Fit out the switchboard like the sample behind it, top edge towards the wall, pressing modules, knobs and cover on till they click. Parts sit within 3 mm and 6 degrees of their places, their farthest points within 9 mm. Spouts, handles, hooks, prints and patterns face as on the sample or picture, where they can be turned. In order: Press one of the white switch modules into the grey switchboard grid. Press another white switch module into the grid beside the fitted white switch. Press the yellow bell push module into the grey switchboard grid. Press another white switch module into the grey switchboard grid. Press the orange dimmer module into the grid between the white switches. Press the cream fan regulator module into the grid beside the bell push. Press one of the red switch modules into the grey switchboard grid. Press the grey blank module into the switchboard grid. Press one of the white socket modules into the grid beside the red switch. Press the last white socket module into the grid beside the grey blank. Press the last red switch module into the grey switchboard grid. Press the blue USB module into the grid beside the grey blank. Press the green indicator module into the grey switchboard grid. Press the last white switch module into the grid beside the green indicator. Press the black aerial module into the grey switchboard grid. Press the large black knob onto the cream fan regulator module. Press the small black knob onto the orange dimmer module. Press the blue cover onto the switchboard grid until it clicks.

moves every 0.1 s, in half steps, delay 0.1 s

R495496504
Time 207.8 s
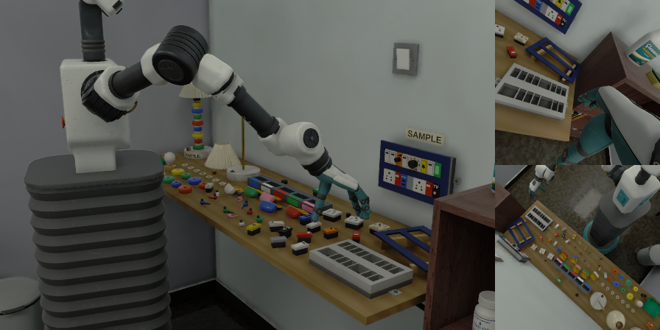C516 R551620554500600500596500529096t515488623i521606624m504606625r487607622l472604602e463524540

R495496504
Ri501500500r500489501l500498501
Ri502500500m501500500r500458494l502476507
Rm502500500r502436467l506446496
Rm502500500r503447447l507438468
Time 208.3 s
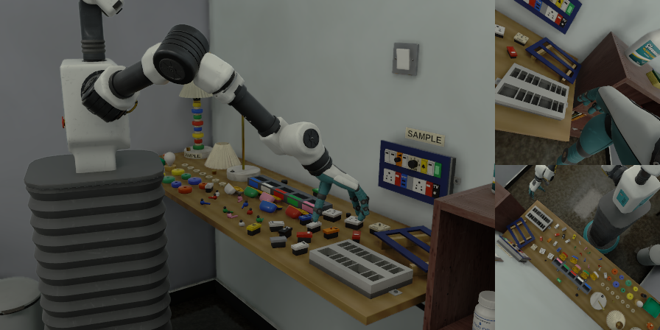C516 R551620554500600500596500529096t515488623i522605624m504606625r487579621l473591608e463524541

Ri501500500r502475452l504460454
hold
Rl501500485
Rr500500498l501500497
Rl501500498
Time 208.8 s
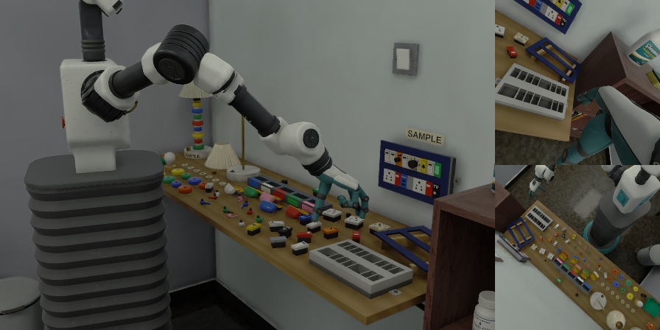C516 R551620554500600500596500529096t515488623i524605624m506606625r490540567l478539563e463524541

R492498500
R491498497l500500498
R487498491l500500498
R485498486498500501500
R482500482
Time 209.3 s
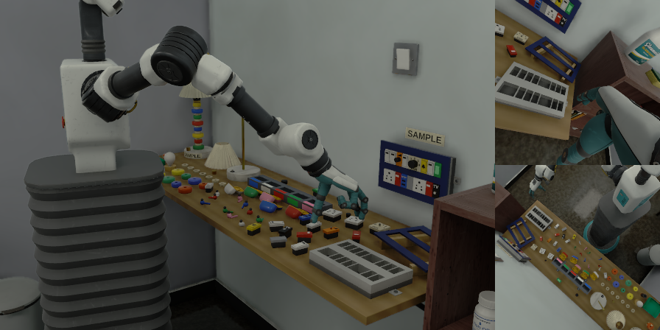C516 R551620552500600500596500529096t515488623i524605624m506606625r490540567l478539561e462525539

R479500479496500501500
R478500475
R476504474496500499500
R473506473
R471510473496500501500
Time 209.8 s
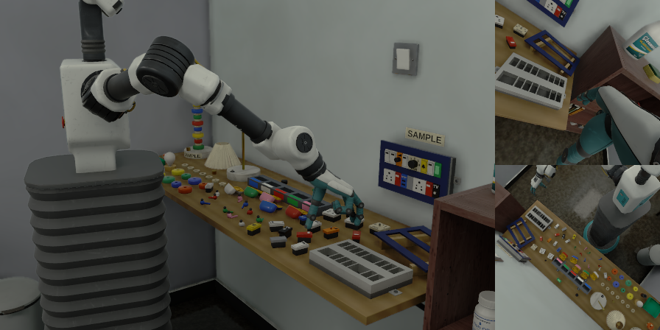C516 R546622545499600497596501529096t515488623i524605624m506606625r490540567l478539560e456529532

R471512471
R471516473496500501500
R470518477
R472522481496498501500
R471526488
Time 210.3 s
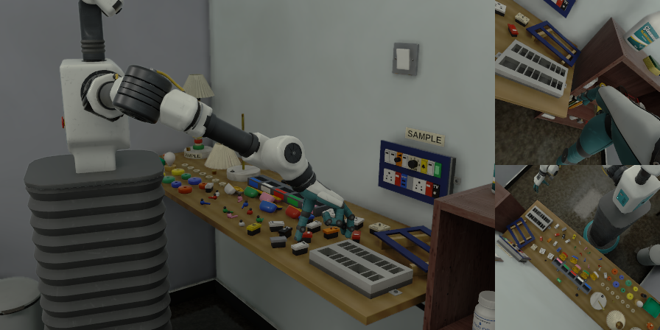C516 R540626538499600495596503529096t515488623i524605624m506606625r490540567l478539560e446542522

R473528493496498501500
R475530501496498501500
R479530506496496499500e471584492
R483530513498496499500e468600499
R486532523499496498500e475604507
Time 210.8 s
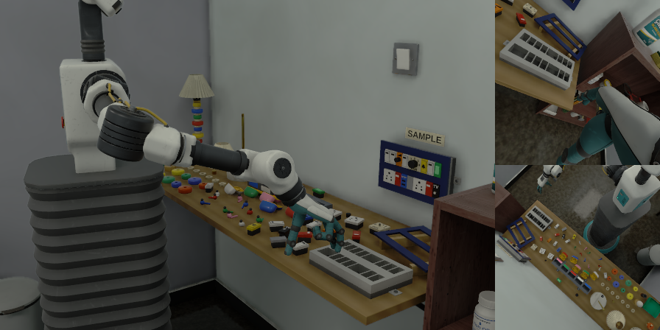C516 R534634537498600492595504531096t515488623i524605624m506606625r490540567l478539560e437560517

R489532533498496499500e482602516
R493530540498496499500
R500526548498496499500
R504520555499496498500
R506516563499496498500
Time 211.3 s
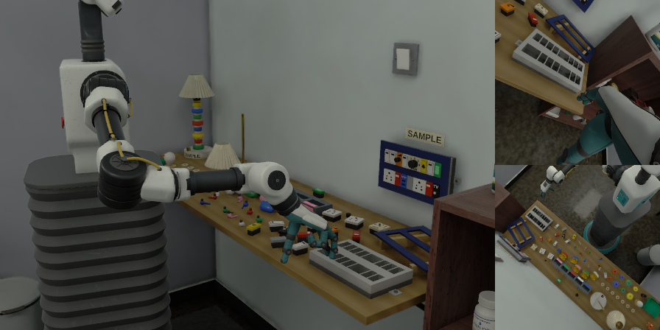C516 R533642546500600491594503534096t515488623i524605624m506606625r490540567l478539560e432586522

R508512569499496498500
R510506574499496496500
R511500578
R509498581499496498500
R510494585502496499500
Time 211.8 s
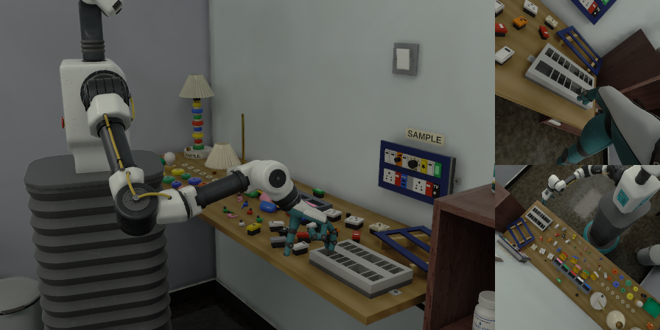C516 R536645564502600491593501537096t515488623i524605624m506606625r490540567l478539560e435609538

R509490585502494499500
R505488586502494501500
R500486585504494501500
R500484584504494501500
R497482582504494501500
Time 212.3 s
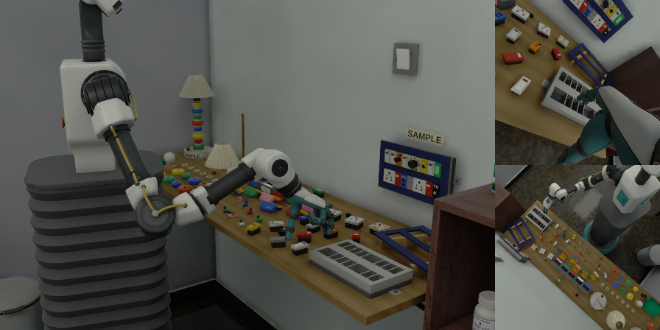C516 R537643585503600493591500542096t515488623i524605624m506606625r490540567l478539560e442622560

R496480578505494503500
R494476573505494503500
R495474566
R493476562502496501500
R494476556504494501500
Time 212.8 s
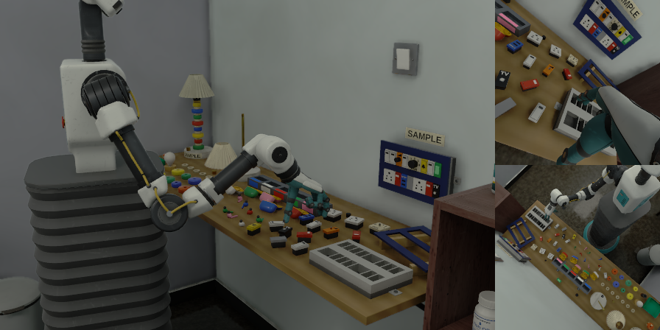C516 R537638604501600497589500546096t515488623i524605624m506606625r490540567l478539560e446627580

R491478548
R494478542502496501500
R492482536502496501500
R494484529
R494488521
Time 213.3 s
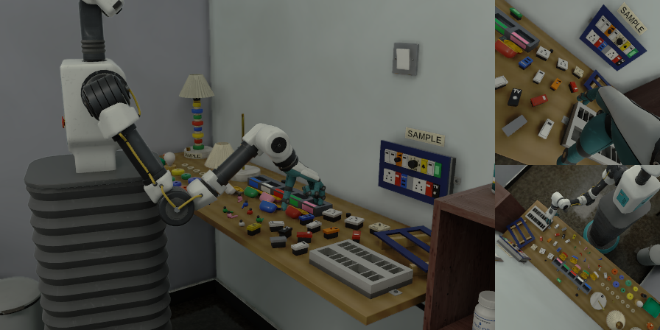C516 R535634614500600500587500549096t515488623i524605624m506606625r490540567l478539560e449627592

R496490514500498500500
hold
hold
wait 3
R497494503
R495494504
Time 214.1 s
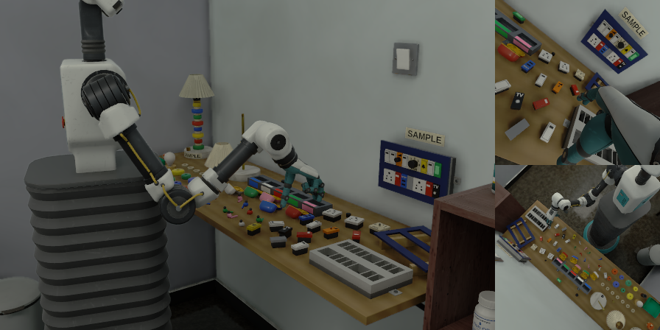C516 R535633617500600500586500550096t515488623i524605624m506606625r490540567l478539560e449627595

hold
hold
R498500501t500501500i500499500m500499500
R498516501t500512501i500485501m500488500
R496536501i500485501
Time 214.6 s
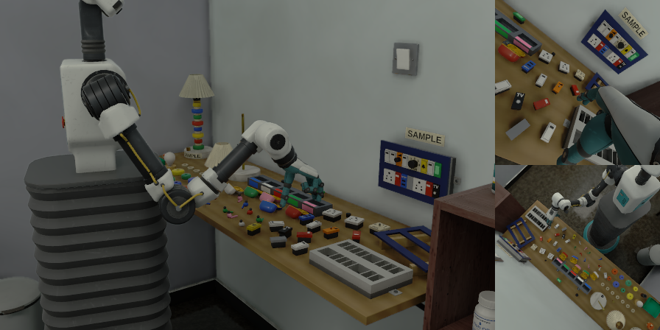C516 R535633617500600500587500550096t515488623i524604625m506606625r490540567l478539560e449627596

R496554501t500514501i500487500m500488500
R497560503t500511500i500496500m500488500
R499576502t500505500i500495500m500490500
R499582502502500499500t500506500i500495500m500495500
R496560501t500505500i500498500r500500499
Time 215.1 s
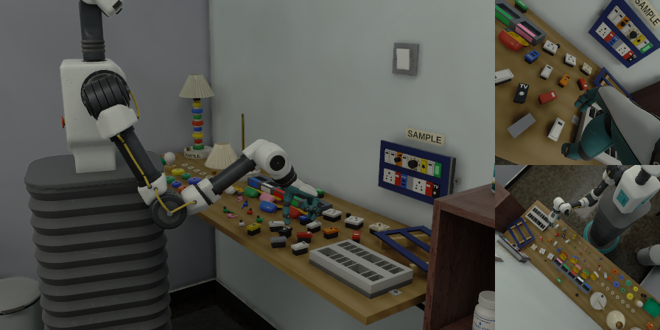C516 R535649617500600500586500550066t515506624i524587625m506586625r490540567l478539560e443630595

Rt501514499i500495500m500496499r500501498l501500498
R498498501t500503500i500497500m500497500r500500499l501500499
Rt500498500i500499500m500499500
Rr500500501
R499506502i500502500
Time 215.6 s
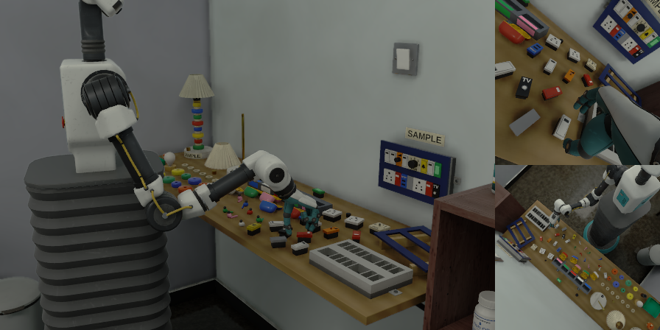C516 R535654617500600501586500550057t515512624i524583625m506584625r490540565l479539559e440631594

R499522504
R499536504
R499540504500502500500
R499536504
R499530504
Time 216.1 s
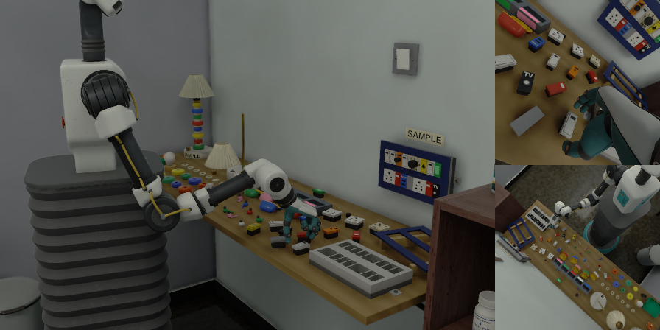C516 R535662617500600501587500550060t515510624i524584625m506584625r490540566l479539559e439632595

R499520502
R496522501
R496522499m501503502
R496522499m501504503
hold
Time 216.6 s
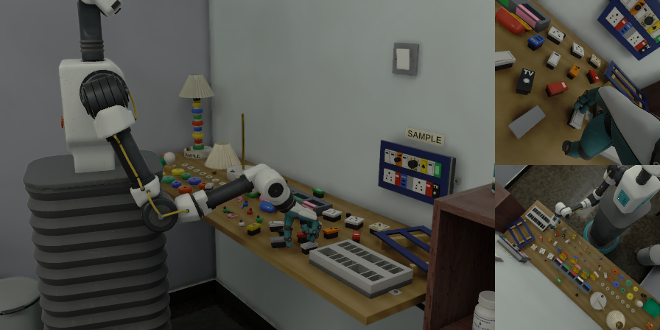C516 R536664618503600501587497549058t515510624i524584625m506582623r490540566l479539559e438632595

Rm500506504
hold
R494516500m500507505
R494500500m500508505
R496482501m500508504
R514474506m500508503
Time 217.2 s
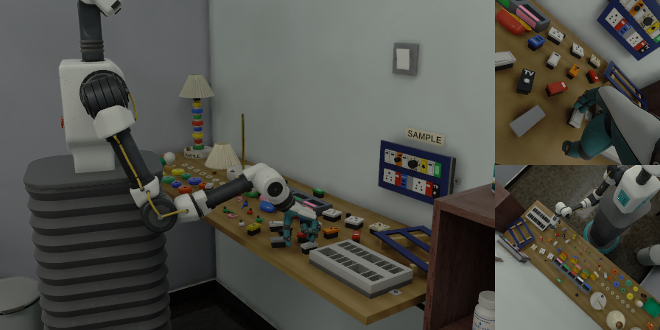C516 R535663617502600501587498549060t515509624i524584625m506584626r490540566l479539559e437632595

R531472512m500505501
R535478513m500497498
R526488511m500495497
R514492506
R503496503m500498499
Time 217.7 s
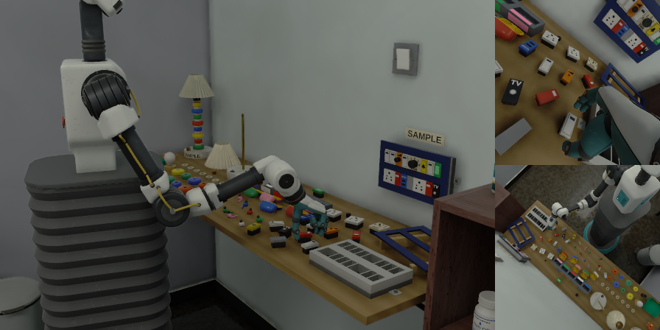C516 R542659620500600501587500549061t515509624i524584625m506586626r490540566l479539559e445629597

hold
hold
R501512502
R502526501
R501532502
R498526501
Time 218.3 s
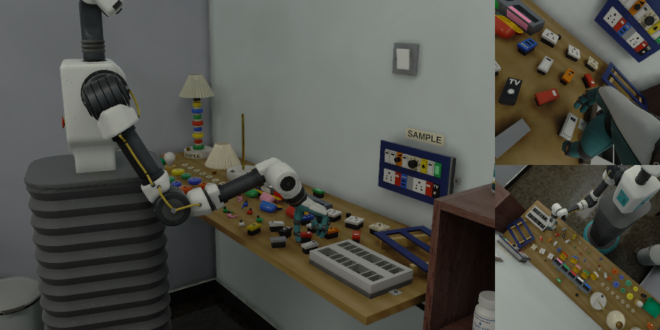C516 R542662620500600501587500550060t515509624i524584625m506585625r490540566l479539559e445629598

R498518501
R498512501
hold
hold
hold
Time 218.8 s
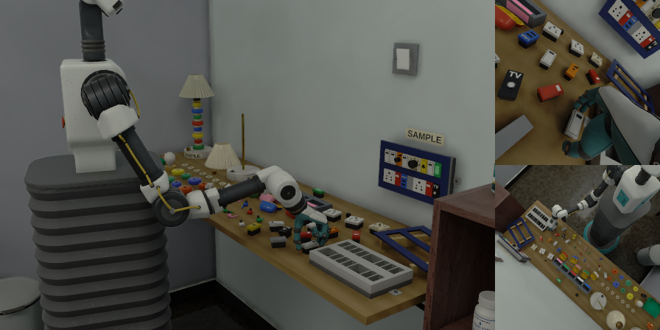C516 R543667620500600501587500549060t515509624i524584625m506585625r490540566l479539559e444629598

Rt500505500i500495500m500495500
hold
Rt500505500i500495500m500495500
Rt500504500i500495500m500495500
Rt500504500i500495500m500495500
Rt500504500i500495500m500495500
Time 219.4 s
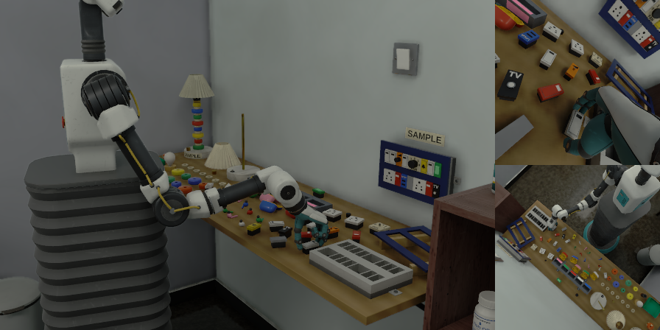C516 R543667620500600501587500549049t515515624i524579625m506579625r490540566l479539559e444629598

Rt500499500i500495500m500495500
Rt500504500i500498500m500498500
Rt501512498i500496499m500496498r500500498l500501498
Rt501521497i499494499m500494498r500500497l500500497
R498494501t501520496i499492498m500492497
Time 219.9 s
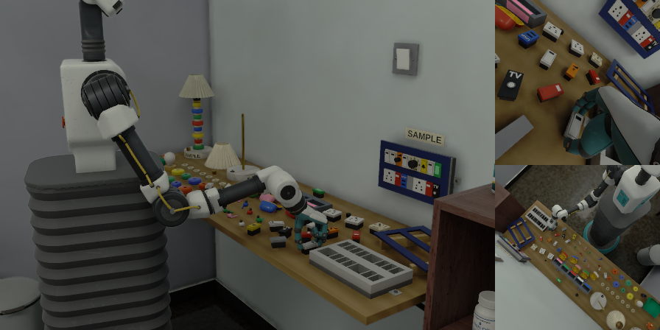C516 R543667620500600501587500549045t515515624i524575626m506575626r490540566l479539559e444629598

R498478501t501520496i499490498m500490497r500500497l501500497
R498458501i499489498r500500497
R499436502l501501498
R502426501498500501500m499490498r500500497l500501498
R523432493498498501500
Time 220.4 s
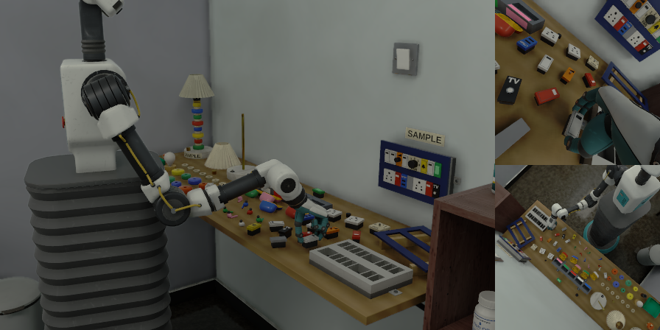C516 R543660619500600501587500549043t515517624i524575625m507575625r490540561l479540555e445629598

R549454483500496500500r500501497l500500498
R579476472500494500500
R597496467500494500500r500501498l500501498
R590512471500494500500
R563524481
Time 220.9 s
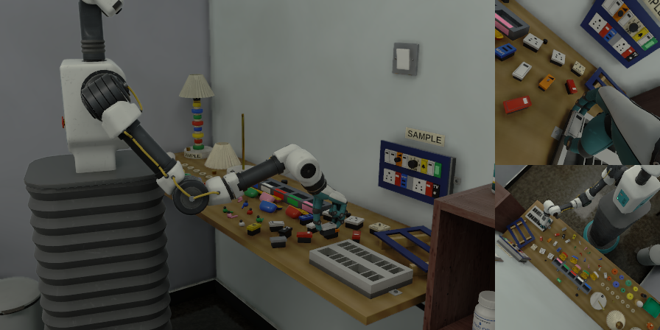C516 R557651614499600500585501553043t515517624i523575625m506575625r490541558l479540552e461619596

R531518491r500501499l500501499
hold
R496498501
R496498501499500498500r499502499
hold
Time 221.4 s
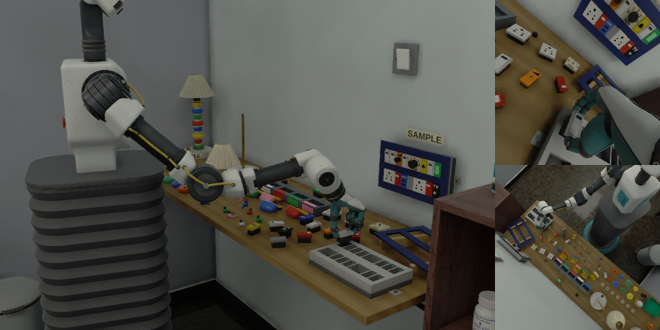C516 R566655612499600500584500554043t515517624i523575625m506575625r490542556l478542551e468612596

R499500502
R501504504
R501506504
R499506502
R496508501
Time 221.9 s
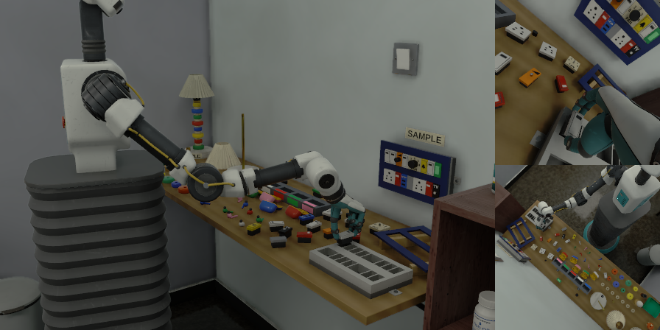C516 R567656612500600500584500554043t515517624i523575625m506575625r490543555l478542551e468612596

R496510501
R499508502
R499508502
R498508501
R496510501
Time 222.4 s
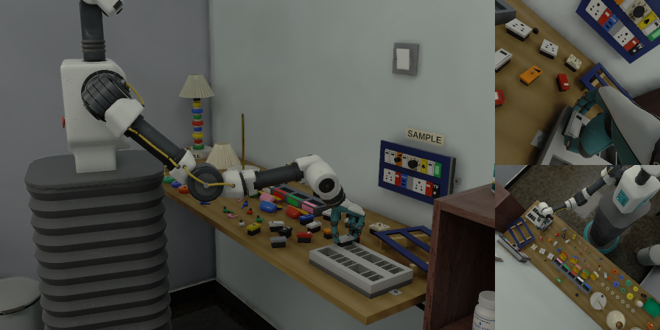C516 R567659612500600500584500554043t515517624i523575625m506575625r490543555l478542550e468612596

hold
R498496501
hold
hold
hold
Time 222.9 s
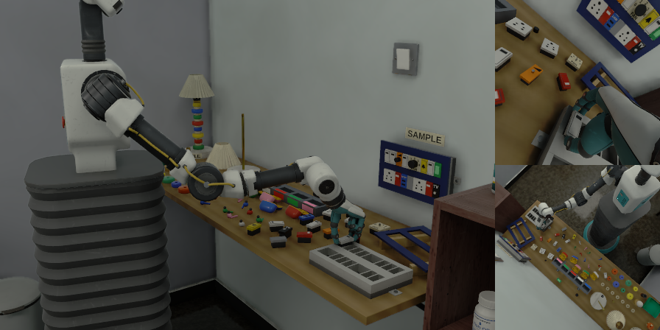C516 R567660612499600500584500554043t515517624i523575625m506575625r490543555l478542550e468611597

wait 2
R496494501t500515498i500493499m500493498
Rt500505500i500498500m500497500
Rt500499500i500501500m500501500
Rt500497500i500503500m500503500
Rt500495500i500505500m500505500
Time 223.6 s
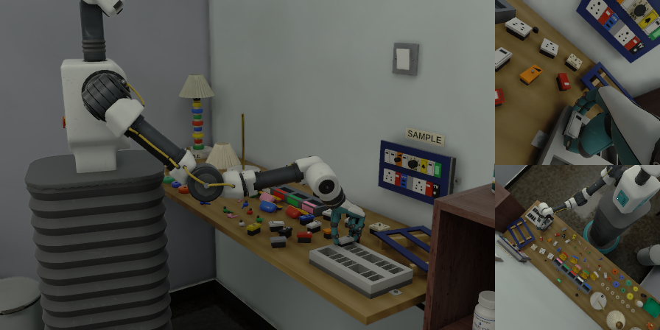C516 R567660612500600500584500554045t516516625i524576625m506576626r490543555l478542550e468612596

Rt500495500i500506500m500506500r500498504l500498504
Rt500497500i500504500m500504500l500499503
Rt500499500r500498507l501498506
R498492501
R498468501r500500502l500500503
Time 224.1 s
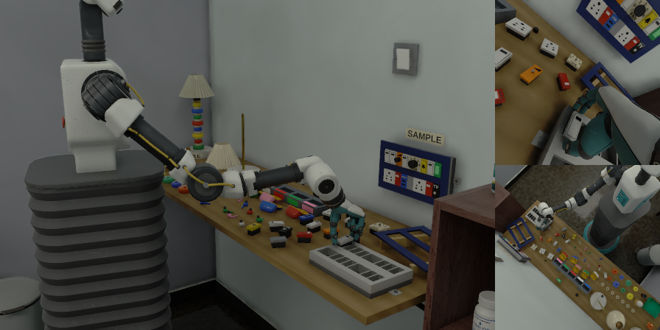C516 R567660612500600500584500554056t515511625i524582625m506582626r490541560l478540554e468612596

R501446502t500501500r500500502l500500502
R519456513r500500502l500500502
R540482524
R543496527r500500502
R530498518
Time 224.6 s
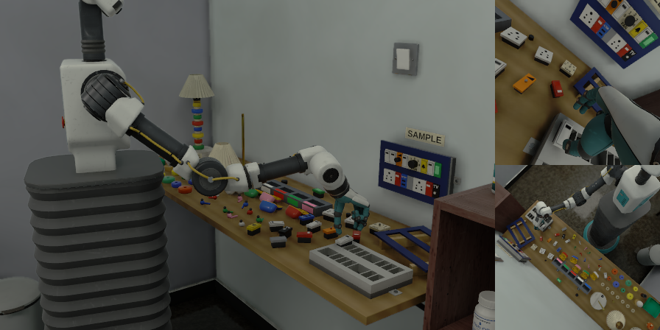C516 R571653614500600500584500554056t515512625i524582625m506582626r490541564l478540559e473606599

R513502509r500499501l501499501
R501506504
R496512501
R496516501
R496520501
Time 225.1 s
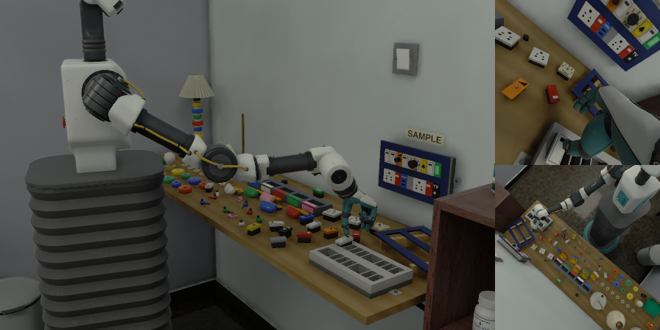C516 R576655616500600500584500554055t515512625i524582625m506582626r490540566l479539560e477600602

R497520503
R494524502
R494528500
R494528500500500500500t499501500
hold
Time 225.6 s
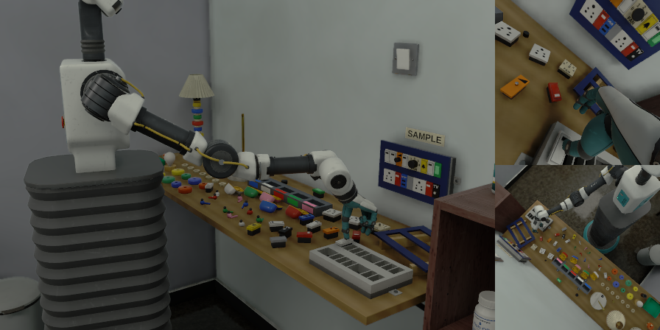C516 R576658616500600500584500554056t516511624i524582625m506582626r490540566l479539560e479597602

hold
hold
R491498498t499495500i500506500m500506499
R492482500t498487500i500512500m500512499
R496470499t499484500m500511500
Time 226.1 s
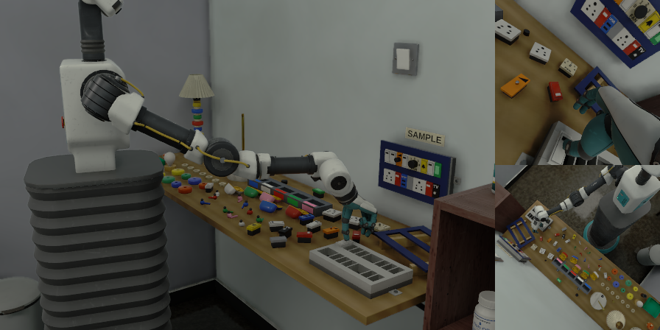C516 R576659616499600499584501554057t515511624i524583625m506583626r490540566l479539560e479597603

R494466500t500492500
R475468495
R455466488500502500500t501502500
R432474481
R416484477500502500500
